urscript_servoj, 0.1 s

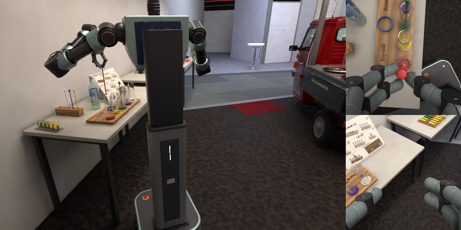R joints 31 24 126 34 -103 98, 580 -260 1298, 75 18 -64, 23 -97 0, 57, tips 0 -38 145, 12 37 146, -12 36 146. L joints 18 59 136 75 -107 106, 413 302 1218, 28 -14 -95, -49 -87 -1, 4, tips 0 11 145, 12 -14 147, -12 -7 146. Torso joints 867. Base. Camera -1095 251 1430, 89 -26 -38, -29 -96 -2
servoj([0.5431, 0.4182, 2.2059, 0.5866, -1.7897, 1.7181]) # right
rq_move(139) # right
set_thumb([0.000, -0.038, 0.145]) # right
set_index([0.012, 0.037, 0.146]) # right
set_middle([-0.012, 0.036, 0.146]) # right
servoj([0.3058, 1.0295, 2.3737, 1.3035, -1.8673, 1.8524]) # left
rq_move(247) # left
set_thumb([0.000, 0.011, 0.145]) # left
set_index([0.012, -0.014, 0.147]) # left
set_middle([-0.012, -0.007, 0.146]) # left
set_torso([0.867])
set_base([0.000, 0.000, 0.0000])

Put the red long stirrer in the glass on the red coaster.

servoj([0.5432, 0.4172, 2.2054, 0.5858, -1.7896, 1.7174]) # right
set_middle([-0.012, 0.037, 0.146]) # right
servoj([0.2925, 1.0289, 2.3928, 1.3121, -1.8619, 1.8491]) # left
rq_move(255) # left
set_thumb([0.000, 0.008, 0.144]) # left
set_index([0.012, -0.010, 0.146]) # left
set_base([0.000, 0.000, 0.0002])
